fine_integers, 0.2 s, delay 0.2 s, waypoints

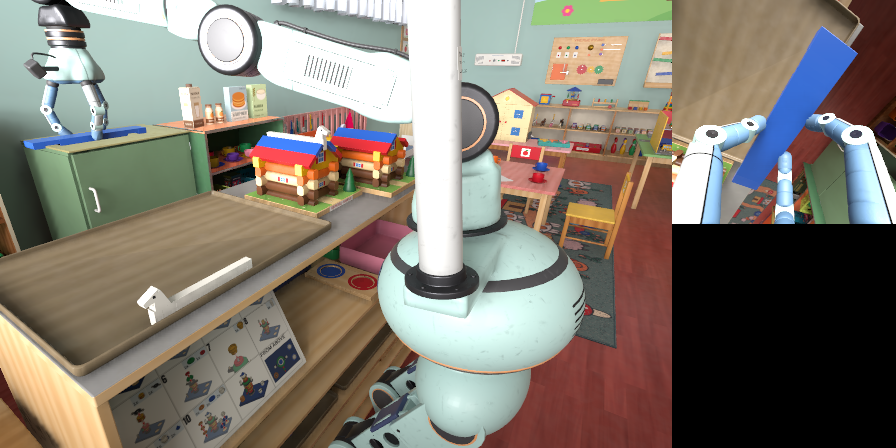R 613 265 1066, 0 1 -100, 100 0 0, 50, tips 0 -31 147, 29 18 147, -29 18 146. Base. Camera -221 621 1197, 51 -76 -40, -83 -56 1
61305,26500,106613,-22197,-22154,-82,5031,0,-3105,14700,2933,1805,14715,-2881,1800,14635,0,0,0

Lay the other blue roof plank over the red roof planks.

61171,26402,107409,-22230,-22227,-120,3547,0,-1206,13965,2177,464,14348,-2182,460,14232,2,-37,0
